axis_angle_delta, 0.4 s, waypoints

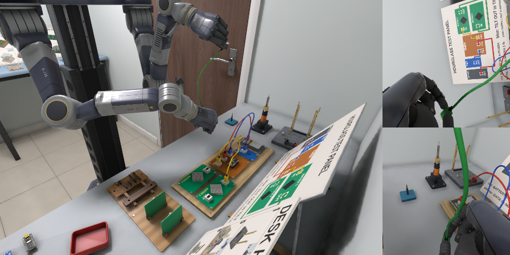R 508 163 87, -30 37 -88, 71 70 5, 0, tips 18 35 106, 19 54 108, 7 43 70, -10 40 62, -21 40 56. L 522 235 369, 48 68 -55, -83 55 -5, 3, tips 18 -34 107, 18 -58 108, 6 -46 62, -10 -44 56, -22 -42 50. Base. Camera 913 -362 491, -57 63 -53, 74 68 1

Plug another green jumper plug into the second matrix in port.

right position: 0.9 -2.9 3.5; rotation: -0.39 -0.29 -0.87 12.8; thumb: 0.3 2.0 -1.2; index: 0.5 -1.8 -1.3; middle: 0.0 0.0 -0.4; ring: 0.0 0.0 -0.4; little: 0.0 0.0 -0.2
left position: -2.3 3.9 -4.8; rotation: -0.94 0.11 0.31 17.4; gripper: 0.1; thumb: 0.0 -0.9 -0.4; index: 0.2 0.9 -0.5; middle: 0.0 0.0 0.0; ring: 0.0 0.0 0.0; little: 0.0 0.0 0.0
base: 0.0 0.0 0.0
